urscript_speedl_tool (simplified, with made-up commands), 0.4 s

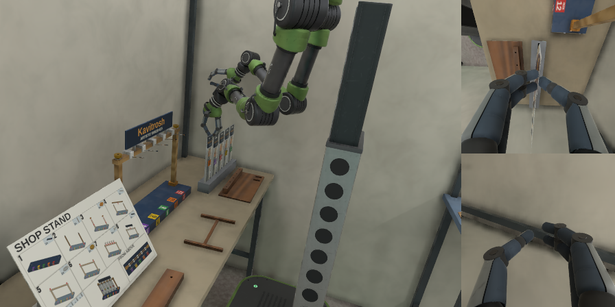R -67 305 1844, -93 31 20, -35 -91 -22, 13, tips 0 -16 146, 12 15 147, -12 15 147. L -41 510 1563, 2 100 -1, -93 2 37, 0, tips 0 8 144, 12 -7 146, -12 -7 146. Base. Camera 794, 4 36 93, 99 -10 0

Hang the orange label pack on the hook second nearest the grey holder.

right: speedl(in_tool([0.000, 0.000, 0.000, 0.00, 0.00, 0.00]), a=5)
right: rq_move(228)
right: set_thumb([0.000, 0.000, 0.000])
right: set_index([0.000, 0.000, 0.000])
right: set_middle([0.000, 0.000, 0.000])
left: speedl(in_tool([-0.001, -0.001, -0.068, 0.00, 0.00, 0.00]), a=5)
left: rq_move(255)
left: set_thumb([0.000, 0.000, 0.000])
left: set_index([0.000, 0.000, 0.000])
left: set_middle([0.000, 0.000, 0.000])
set_base([0.000, 0.000, 0.000])
